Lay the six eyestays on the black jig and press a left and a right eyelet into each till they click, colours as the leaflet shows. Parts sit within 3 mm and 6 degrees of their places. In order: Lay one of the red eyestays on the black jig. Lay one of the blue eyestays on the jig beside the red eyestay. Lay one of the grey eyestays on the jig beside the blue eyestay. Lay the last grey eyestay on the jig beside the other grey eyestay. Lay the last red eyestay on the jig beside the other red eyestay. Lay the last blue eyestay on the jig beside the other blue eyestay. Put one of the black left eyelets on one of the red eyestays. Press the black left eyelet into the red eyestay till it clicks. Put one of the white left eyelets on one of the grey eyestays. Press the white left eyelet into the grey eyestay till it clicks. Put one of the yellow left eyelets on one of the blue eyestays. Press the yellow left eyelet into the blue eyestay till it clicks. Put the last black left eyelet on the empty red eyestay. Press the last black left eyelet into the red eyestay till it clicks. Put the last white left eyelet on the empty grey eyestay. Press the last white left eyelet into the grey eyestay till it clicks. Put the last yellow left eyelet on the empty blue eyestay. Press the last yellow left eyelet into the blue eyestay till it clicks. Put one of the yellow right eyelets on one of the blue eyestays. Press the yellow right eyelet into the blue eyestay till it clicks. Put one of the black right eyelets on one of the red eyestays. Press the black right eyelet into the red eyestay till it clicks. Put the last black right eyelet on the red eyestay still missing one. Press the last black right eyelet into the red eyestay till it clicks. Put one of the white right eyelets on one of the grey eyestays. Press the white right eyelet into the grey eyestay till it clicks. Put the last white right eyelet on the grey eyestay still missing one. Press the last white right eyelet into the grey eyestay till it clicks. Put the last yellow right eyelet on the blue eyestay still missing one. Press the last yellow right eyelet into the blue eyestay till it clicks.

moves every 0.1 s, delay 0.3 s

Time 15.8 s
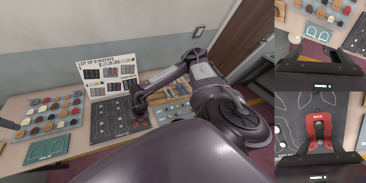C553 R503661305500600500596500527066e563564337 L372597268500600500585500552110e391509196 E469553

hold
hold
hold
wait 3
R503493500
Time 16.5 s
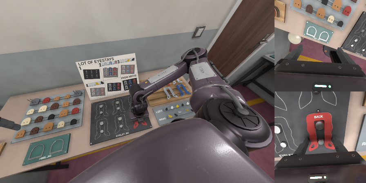C553 R502661305500600500596500527076e563564337 L372597268500600500585500552110e391509197 E469553

R504486501500500500508
R509480505
R518478510
R530483518
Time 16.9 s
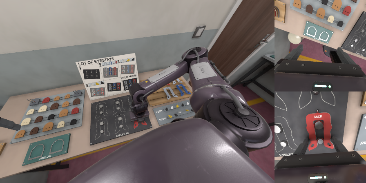C553 R503659305500600500596500527076e563563337 L372597268500600500585500552110e391509196 E469553

R539490524
R543495527
R544498528
R544500528
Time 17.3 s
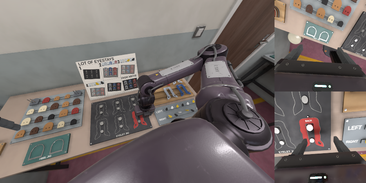C553 R513651311500600500596500527084e576558333 L372597268500600500585500552110e391509196 E469553

R543500527
R543499527
R543499527
R543500527
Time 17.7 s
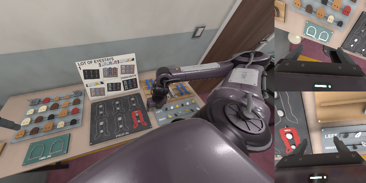C553 R531651324499600499596501527084e598556318 L371596268500600500585500552110e390509196 E469553

R543500528
R543500527e509502482
R543499527e506503486
R543499528e504503490
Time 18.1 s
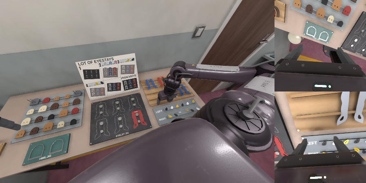C553 R551650337499600500596501527084e610556303 L371596268500600500585500552110e390509197 E469553

R543500527
R543500527
R542499527
R541500527
